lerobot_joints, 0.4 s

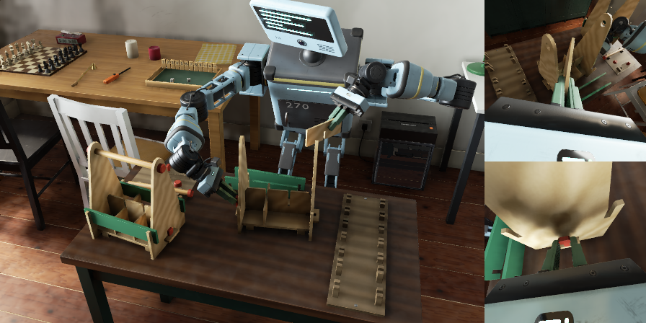R joints 117 30 -89 50 -45 77 -85, 662 -166 73, -8 74 -67, 99 11 0, 21. L joints 142 52 -80 123 -97 61 39, 524 116 305, 61 -50 -62, -64 -77 0, 6. Torso joints 316. Base. Camera 1784 204 1010, -79 -24 -56, -27 96 -2
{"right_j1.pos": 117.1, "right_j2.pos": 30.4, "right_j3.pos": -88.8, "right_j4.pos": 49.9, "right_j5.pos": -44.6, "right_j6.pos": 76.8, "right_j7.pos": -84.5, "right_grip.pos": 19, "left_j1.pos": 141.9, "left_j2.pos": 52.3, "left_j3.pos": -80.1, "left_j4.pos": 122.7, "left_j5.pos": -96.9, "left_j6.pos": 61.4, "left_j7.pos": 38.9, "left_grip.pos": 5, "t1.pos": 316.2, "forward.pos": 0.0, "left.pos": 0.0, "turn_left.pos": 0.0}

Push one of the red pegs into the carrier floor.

{"right_j1.pos": 117.2, "right_j2.pos": 30.5, "right_j3.pos": -88.8, "right_j4.pos": 50.0, "right_j5.pos": -44.5, "right_j6.pos": 76.9, "right_j7.pos": -84.4, "right_grip.pos": 0, "left_j1.pos": 142.6, "left_j2.pos": 35.9, "left_j3.pos": -87.5, "left_j4.pos": 120.1, "left_j5.pos": -116.8, "left_j6.pos": 71.2, "left_j7.pos": 69.2, "left_grip.pos": 0, "t1.pos": 315.2, "forward.pos": 0.0, "left.pos": -0.2, "turn_left.pos": 0.0}
